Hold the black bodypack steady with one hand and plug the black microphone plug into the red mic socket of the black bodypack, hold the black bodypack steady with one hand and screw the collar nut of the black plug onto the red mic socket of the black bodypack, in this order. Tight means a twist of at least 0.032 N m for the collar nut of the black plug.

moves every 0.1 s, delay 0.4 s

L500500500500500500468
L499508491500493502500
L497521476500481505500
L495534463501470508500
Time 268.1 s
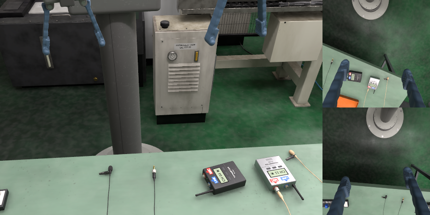C539 R446597432500600500594500533124e363532438 L546585423500600500594500534124e594522492

L495540457500465509500
L495541456500464510500
L495540455499463510500
L495541454500463510500
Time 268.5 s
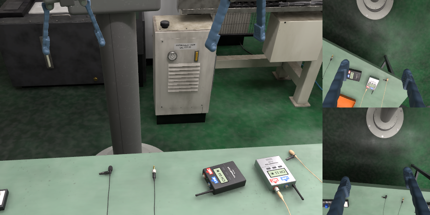C539 R446597433500600500594500533124e363532438 L546589419497600500589503545122e593524490

L494541454501463510500
L495541455503464511500
L494540455504464511500
L495540455505464511500
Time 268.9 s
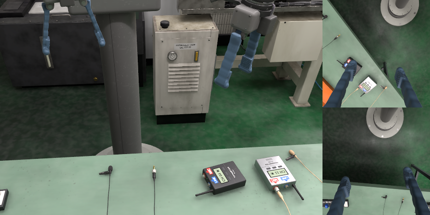C539 R446597433500600500594500533124e363532438 L544601406487599499567509574092e591533481

L494540454506464512500
L495539456506465512500
L496537458505467511500
L496531465504473509500
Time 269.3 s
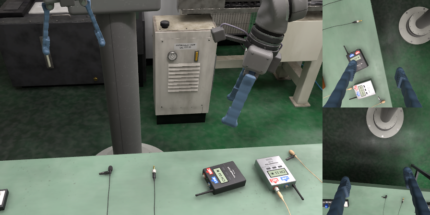C539 R446597432500600500594500533124e363532438 L542616389476597495523511597092e586544472

L497524474503479506500
L498515483501487504500
hold
hold
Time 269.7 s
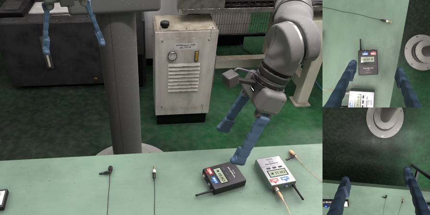C539 R446597432500600500594500533124e363532438 L540629375466594491483503599092e578556463

hold
L500500499500500500500
hold
hold
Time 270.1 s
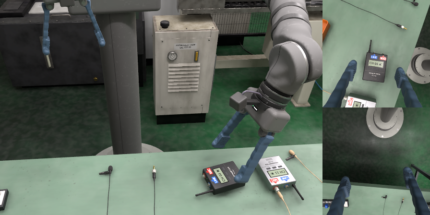C539 R446597432500600500594500533124e363532438 L539634369463592488468500595092e573561459

hold
L499513499
L497525498500499500500
L496533498
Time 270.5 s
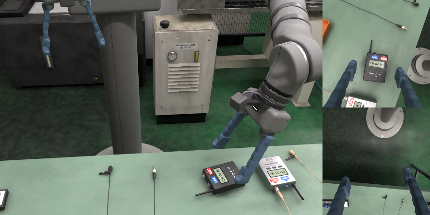C539 R446597432500600500594500533124e363532438 L539634369463592488468500595092e573562459

L496531498
L497523499
L497516499
L499508499
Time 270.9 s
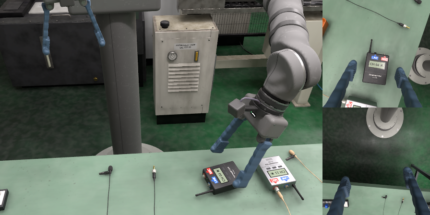C539 R446597432500600500594500533124e363532438 L539639368463592488468500595092e572564458

hold
hold
hold
L500500500500500500460
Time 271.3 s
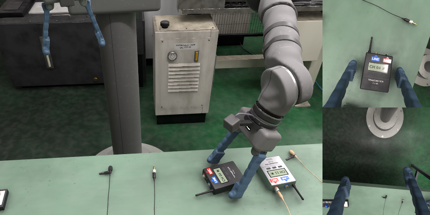C539 R446597432500600500594500533124e363532438 L538647368463592488468500595092e569569457

L500500500500500500460
L500500500500500500460
hold
L500500500500500500460
L500500500500500500490
L500500500500500500490
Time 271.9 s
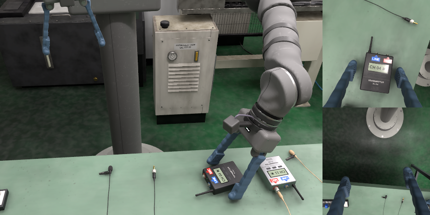C539 R446597432500600500594500533124e363532438 L538647368463592487468500595088e569569457

L500500500500500500490
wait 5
R510507489499519500460 L499485500500498501500
R520514477499538499460 L497470500500494503500
R528520468498553499460 L491458499501485508500
R530521465498557499500 L485457499502475513500
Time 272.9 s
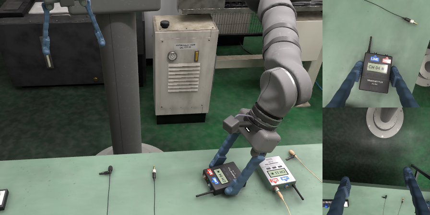C539 R446597432500600500594500533124e363532438 L538647368463592487467500595063e569569457

R530521465497557499460 L479461498502466518500
R531521465497557498460 L477465498502461520500e533496527
R530521465497557498460 L479473499502465519500
R530521465497558497460 L484480499501474515500
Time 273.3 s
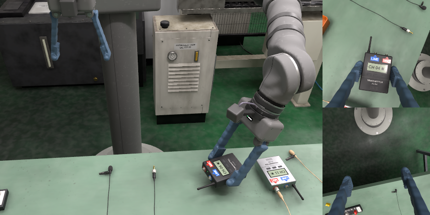C539 R452601425500600499600500492103e368535434 L536638368460590484458497591063e572566459

R530521464497558497460 L491489499501485509500
R530521464497558496480e532528491
R530521464497558496500e533529492
R530521465497558496500e534529494
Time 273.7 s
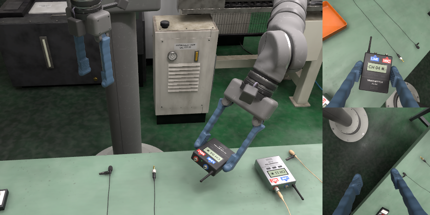C539 R462608413500600497573498431055e379541429 L529627367452582468427483566063e583564467

R531521465497558496500
R531521465497557496500
R530521465497557495500
R530521465497558495500
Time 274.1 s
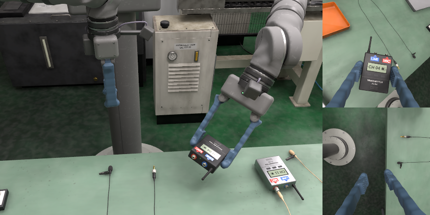C539 R472615401500600495513495401028e390550426 L527625367451579464422479559063e585564469

R530521465497558494500
R530521465497557494500
R529522466496555494500
R527524468497551495500
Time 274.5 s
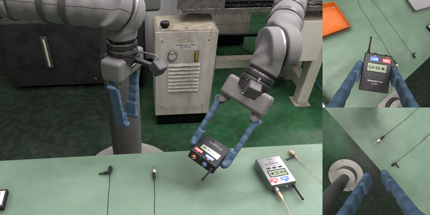C539 R483622389500600493448494415024e403558425 L527625367451579464422479559063e585564469

R522527475497540496500
R515530483498528497500
R508527490498516498500
R503522495
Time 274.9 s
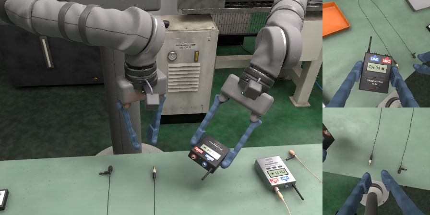C539 R493630378500600490406497465024e419565427 L527625367451579464422479559063e585564469

R501513498
R500507499
hold
hold
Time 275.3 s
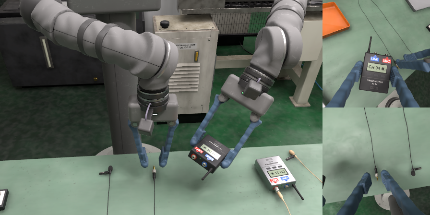C539 R498639372500599489400500497024e432570431 L527625367451579464422479559063e585564469

hold
R500508499499500500496
R500517499
R500522500
R500519500
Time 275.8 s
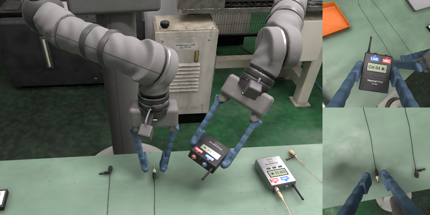C539 R498642372500599488400500498024e432573431 L527625367451579464422479559063e585564469

R500513500500499500500
R500508500
hold
hold
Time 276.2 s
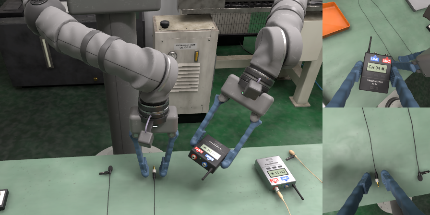C539 R498647372500599488400500498023e433575432 L527625367451579464422479559063e585564469

R500503500500500500490
R500503500500500500490
R500502500500500500490
hold
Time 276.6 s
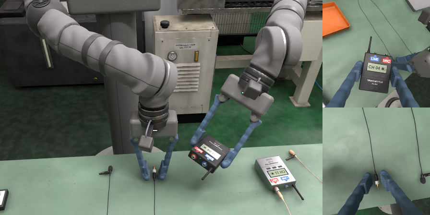C539 R498649372500599488400500497020e433576432 L527625367451579464422479559063e585564469

hold
hold
hold
hold
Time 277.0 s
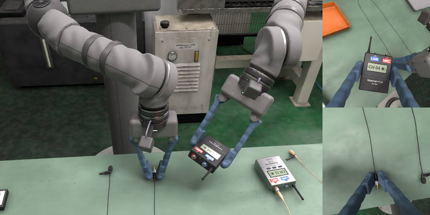C539 R498649372500599488400500497008e433576432 L527625367451579464422479559063e585564469

R500489499500501499500
R501476497499502498500
R504464491495506494500
R506461485492510490500
R510461475488516485500
R512461468485520480500e469495491
R514461463482523477500e468495491
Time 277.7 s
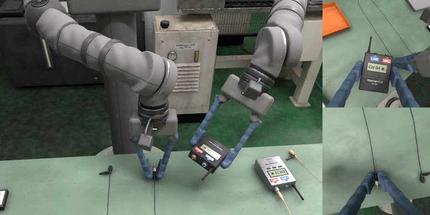C539 R498648372501599488400500498008e432575432 L527625367451579464422479559063e585564469

R515462462481524476500e471495493
R516464466481523476500e478495495
R517469471483521478500e486494497
R517479482486516483500e494493498
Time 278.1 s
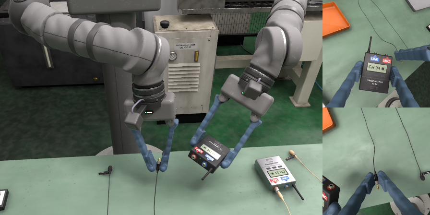C539 R500635366510597477401513510008e424572429 L527625367451579464422479559063e585564469

R518489492490511488500e501493499
R517499503494507493500e505492500
R515504509e507490500
R510505510e506490500
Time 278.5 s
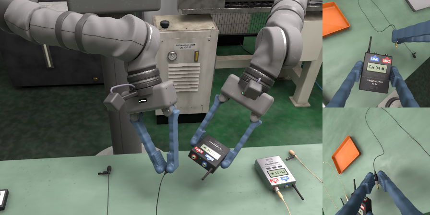C539 R506621352526582449417545531008e416570427 L527625367451579464422479559063e585564469

R506503508e504491500
R503502505
hold
hold
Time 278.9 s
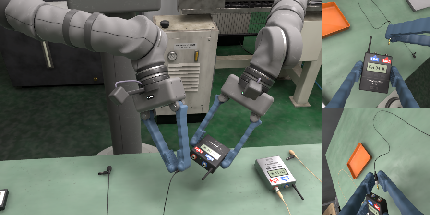C539 R511619351528574439426557535008e417567427 L527625367451579464422479559063e585564469

hold
hold
hold
hold
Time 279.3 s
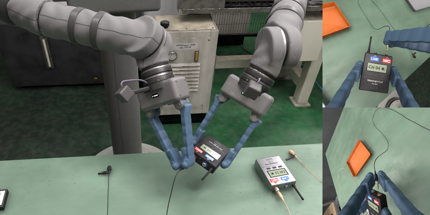C539 R513620353529574439426557535008e418565427 L527625367451579464422479559063e585564469

R500501502
R501502503
R502502504
R503502504
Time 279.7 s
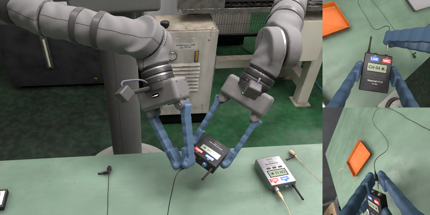C539 R513620353529574439426557535008e418565427 L527625367451579464422479559063e585564469

R503501504
R503501504
R503501504
R503501504
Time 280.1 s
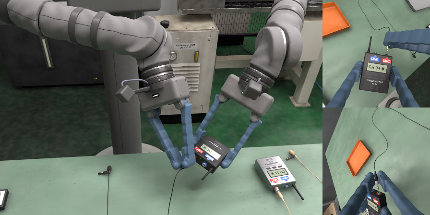C539 R513620354529574439426557535008e418565427 L527625367451579464422479559063e585564469

hold
R501500502
hold
hold
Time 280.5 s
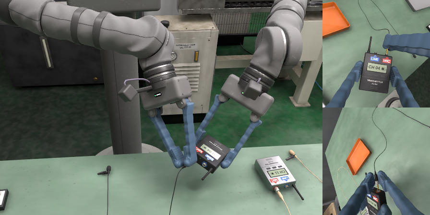C539 R514621355528574439426557535008e419565427 L527625367451579464422479559063e585564469

hold
hold
R501501502
R502501503
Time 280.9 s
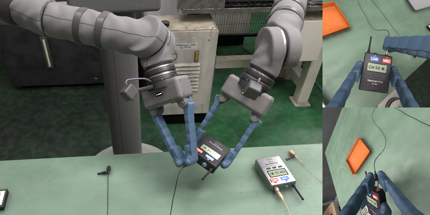C539 R515621356528574439426557535008e419565427 L527625367451579464422479559063e585564469

R503501505
R503501505
R503501504
hold
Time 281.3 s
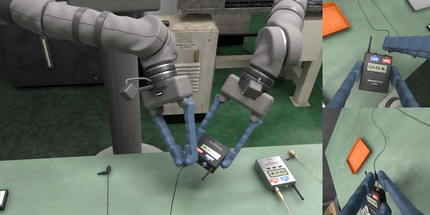C539 R515621356528574439426557535008e419565427 L527625367451579464422479559063e585564469

hold
hold
hold
R502501503
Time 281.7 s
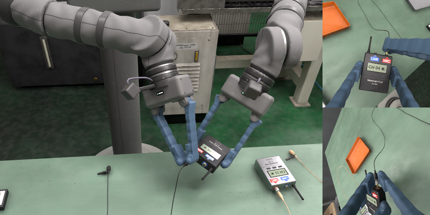C539 R515621357528574439426557535008e419565427 L528625367451579464422479559063e585564470

R503501504
hold
L499498499
hold
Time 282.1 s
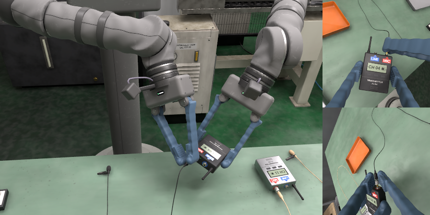C539 R516621357528574439426557535008e419565427 L528625367451579464422479559063e585564470

hold
R500500500
R499499498500500500514
hold
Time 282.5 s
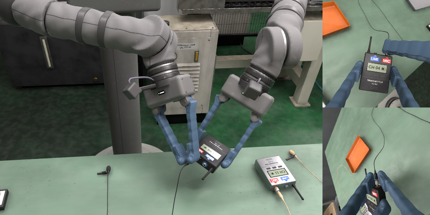C539 R516621358528574439426557535008e420566427 L528625367451579464422479559063e585564470

hold
hold
hold
hold
R499500500501499499500 L500500500499500500500
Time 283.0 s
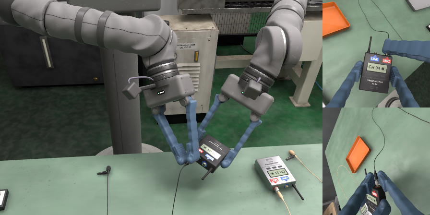C539 R516621358528574439426557535008e420565427 L527625367451579464422479559063e585564470

R496497502506494495500 L497498500495502500500
R492494504511488490500 L494495501490505500500
R488489506514484486500 L491493501485508499500
R486487509515481483500 L489491501481511499500
R484485510515478482500 L488490501478512499500
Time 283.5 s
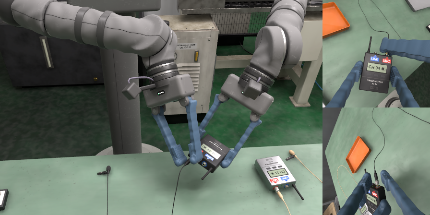C539 R516621358529574439426557535022e419565427 L527625367451579464422479559063e585564470

R483484512516475482500 L487489502476513499500
R483484513515473482500 L486489502475514499500
R484485515514472483494 L487488502475514499500
R486487515513472485500 L487489501476513499500
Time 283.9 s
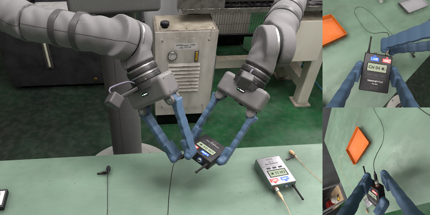C539 R513618359547576455429562532022e408569426 L525623367449574456427489567063e588566473

R487488514512473487500 L488490501478512499500
R490490513510475489500 L489491502481511499500
R492492512508479492500 L491492501484509499500
R495494508505486495500 L494495501489506499500
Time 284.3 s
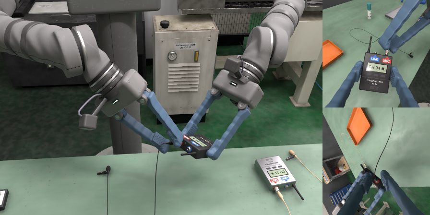C539 R507614364570570486433571524022e398575426 L520620368442561446439511578063e592572479

hold
hold
hold
hold
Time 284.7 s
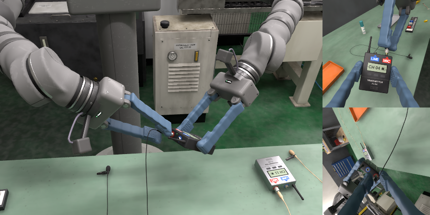C539 R503610368578560516438577514016e404574426 L516616368435548441450531581063e593578482

R500500500500500500484
hold
R500500500
hold
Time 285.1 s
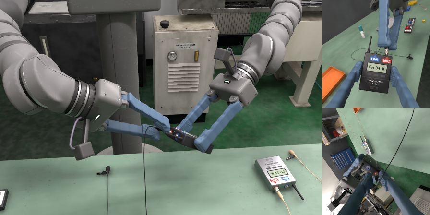C539 R503609369578558522439578512016e408573426 L516616368434545440452535580063e593580483

hold
hold
hold
R502502501
R504503501
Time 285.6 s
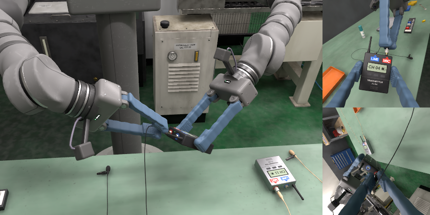C539 R503609369579558522439578512006e408573426 L516616368434545440452535580063e593580483

R506504502
R507505502
R510507503
R511509504 L497497500
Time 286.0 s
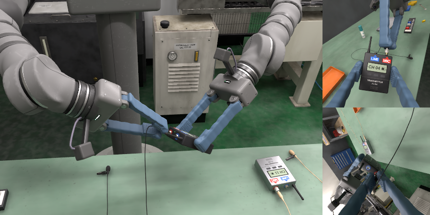C539 R503609369579558522439578512005e408573426 L516616368434545440452535580063e593580483

R511508504
hold
hold
hold
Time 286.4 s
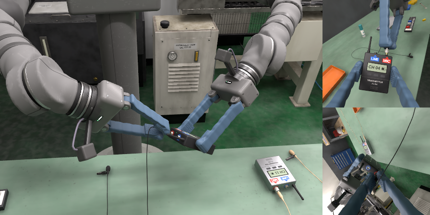C539 R504610369579558522439578512005e409573426 L517617368434546440452535580063e594580483

hold
R507505504
hold
hold
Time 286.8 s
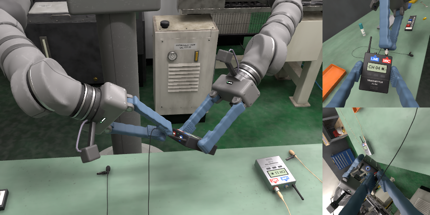C539 R505611369579558522439579512005e410573426 L518617368435547440452535580063e594579483

hold
R507505504
R508505504
hold
hold
